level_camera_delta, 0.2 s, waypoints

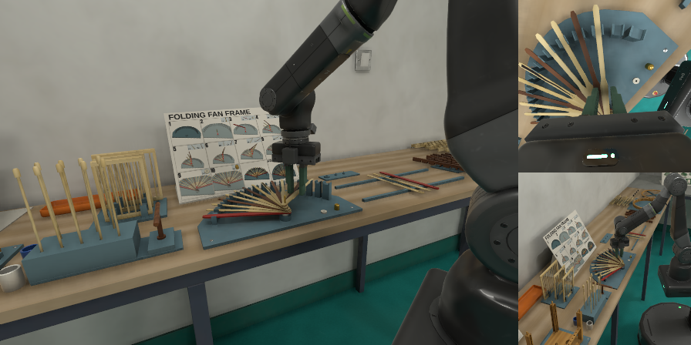R 84 214 587, 0 100 1, 86 0 -52, 21. Base. Camera 266, -2 27 96, 100 6 0

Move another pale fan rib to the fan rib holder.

R500501500500500500486 B500500500
